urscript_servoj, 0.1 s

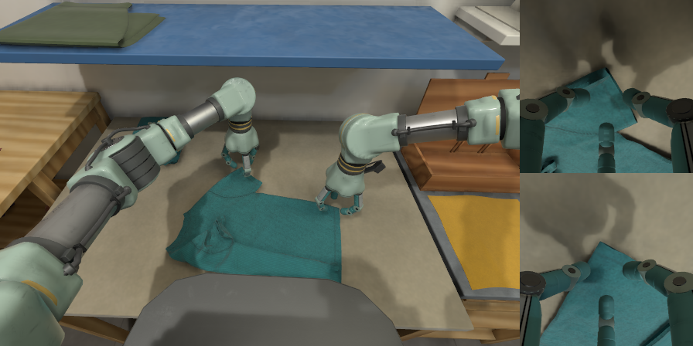R joints 99 34 -121 105 110 -73 -82, 478 -177 50, 1 0 -100, -99 14 0, 39, tips 0 -28 147, 24 14 147, -24 14 147. L joints 70 11 -68 63 104 -118 -134, 604 79 50, 0 1 -100, 76 -64 0, 39, tips 0 28 147, 24 -14 146, -24 -14 146. Torso joints 361. Base. Head 3 49. Camera 105 3 593, 66 3 -75, 5 -100 0
servoj([1.7211, 0.5858, -2.1183, 1.8366, 1.9216, -1.2806, -1.4247]) # right
rq_move(185) # right
set_thumb([0.000, -0.028, 0.147]) # right
set_index([0.024, 0.014, 0.147]) # right
set_middle([-0.024, 0.014, 0.147]) # right
servoj([1.2260, 0.1941, -1.1868, 1.0910, 1.8114, -2.0637, -2.3392]) # left
rq_move(184) # left
set_thumb([0.000, 0.028, 0.147]) # left
set_index([0.024, -0.014, 0.146]) # left
set_middle([-0.024, -0.014, 0.146]) # left
set_torso([0.361])
set_base([0.000, 0.000, 0.0000])
set_head([0.0497, 0.8491])

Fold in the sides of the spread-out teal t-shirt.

servoj([1.7185, 0.5870, -2.1186, 1.8361, 1.9190, -1.2794, -1.4254]) # right
rq_move(184) # right
servoj([1.2239, 0.1938, -1.1861, 1.0887, 1.8079, -2.0609, -2.3427]) # left
rq_move(185) # left
set_thumb([0.000, 0.027, 0.147]) # left
